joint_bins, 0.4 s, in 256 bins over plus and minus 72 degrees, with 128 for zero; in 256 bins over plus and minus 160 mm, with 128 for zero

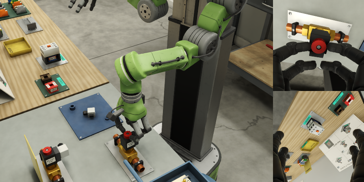R joints 90 -42 37 134 150 148 22, 196 -421 271, 46 -22 -86, 84 43 34, 126, tips 18 -74 147, 18 74 147, -18 74 147, -18 -74 147. L joints -5 -2 30 76 133 130 -137, 487 159 100, 0 0 -100, -9 -100 0, 26, tips 18 21 131, 18 -21 131, -18 -11 127, -18 11 127. Torso joints 810. Base. Camera 1005 664 830, -58 -54 -61, -68 73 0

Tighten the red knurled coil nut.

128 128 128 128 128 128 128 255 128 128 128 128 128 128 128 128 128 128 128 128 125 135 118 132 126 129 214 55 128 126 128 128 130 128 128 124 130 128 132 130 128 128 128 128
